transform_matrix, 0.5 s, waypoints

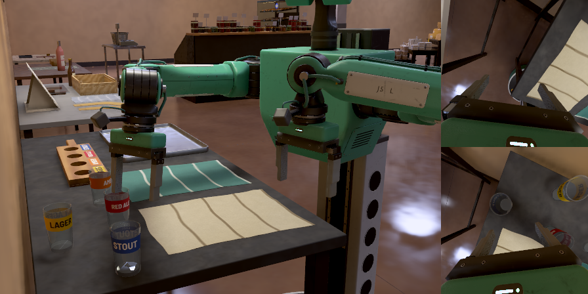R 692 38 1002, 17 7 -98, 32 -95 -2, 90. L 456 281 1030, 0 0 -100, 0 -100 0, 110. Base. Camera 1111 812 1330, -62 -74 -27, -77 64 -1
right matrix: 0.934 0.317 0.167 0.692 0.308 -0.948 0.075 0.038 0.182 -0.018 -0.983 1.002; gripper: 0.090
left matrix: 1.000 0.000 -0.002 0.456 0.000 -1.000 -0.001 0.281 -0.002 0.001 -1.000 1.030; gripper: 0.110
base: 0.000 0.000 0.000

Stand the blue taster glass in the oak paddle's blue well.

right matrix: 0.871 0.430 0.238 0.737 0.414 -0.903 0.116 0.072 0.264 -0.002 -0.964 0.990; gripper: 0.087
left matrix: 1.000 0.000 -0.001 0.456 0.000 -1.000 -0.002 0.281 -0.001 0.002 -1.000 1.030
